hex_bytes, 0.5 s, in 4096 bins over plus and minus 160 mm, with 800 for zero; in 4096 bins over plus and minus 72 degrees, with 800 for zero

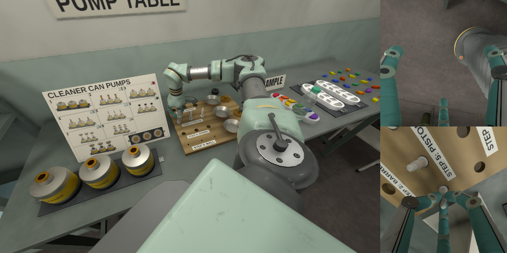R -63 519 541, 0 100 0, -69 0 -72, 7, tips 0 -12 146, 10 5 147, -10 6 147. L -458 380 -197, 0 100 0, 35 0 94, 142, tips 0 82 147, 71 -41 147, -71 -41 147. Base. Head -50 48. Camera 568, 0 74 67, 100 0 0

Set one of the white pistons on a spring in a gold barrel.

87A7D36C6800800800FFF8008008008008008007F57FA80D800800800800800800000800800800800800800800800800800800800800800
